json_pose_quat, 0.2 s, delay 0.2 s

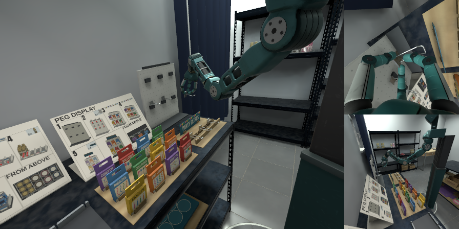R 704 2 198, 27 16 -95, -85 51 -16, 24, tips 0 -23 152, 11 7 149, -22 12 152. Base. Camera -236 462 462, 88 -31 -37, -37 -92 -11
{"arm": {"position": [0.704, 0.002, 0.198], "rotation": [0.159, -0.496, 0.854, 0.002], "gripper": 0.024, "thumb": [0.000, -0.023, 0.152], "index": [0.011, 0.007, 0.149], "middle": [-0.022, 0.012, 0.152]}, "base": [0.000, 0.000, 0.000]}

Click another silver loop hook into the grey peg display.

{"arm": {"position": [0.771, 0.044, 0.215], "rotation": [0.181, -0.493, 0.851, 0.000], "gripper": 0.009, "thumb": [0.000, -0.015, 0.150], "index": [0.012, 0.007, 0.148], "middle": [-0.012, 0.007, 0.149]}}
